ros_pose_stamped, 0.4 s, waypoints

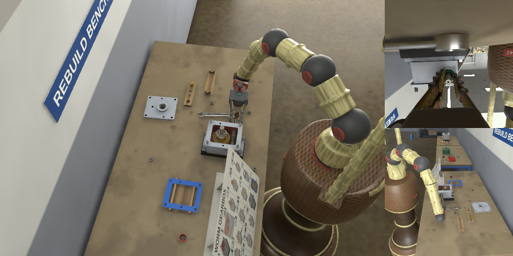R 471 2 83, -39 92 0, -92 -39 0, 20. Base. Camera 111 830 1465, 32 -43 -85, -84 -55 -4
pose: {position: {x: 0.4713, y: 0.0020, z: 0.0828}, orientation: {x: -0.591, y: 0.390, z: 0.590, w: 0.388}}
gripper: {position: 0.0199}
base: {forward: 0.0000, left: 0.0000, turn_left: 0.000}

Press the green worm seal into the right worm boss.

pose: {position: {x: 0.4612, y: 0.0241, z: 0.0820}, orientation: {x: -0.590, y: 0.389, z: 0.591, w: 0.389}}
base: {forward: 0.0001, left: -0.0003, turn_left: -0.001}
